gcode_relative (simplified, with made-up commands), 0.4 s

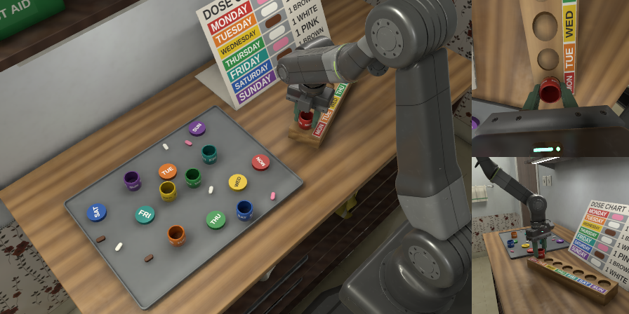R 522 -133 902, 0 0 -100, -94 -34 0, 39. Base. Camera 45 540 1856, 44 -39 -81, -68 -74 -2

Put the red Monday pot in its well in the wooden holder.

G91 G1 X-0.2 Y0.2 Z-6.5 A0.0 B0.0 C0.0 S29.1
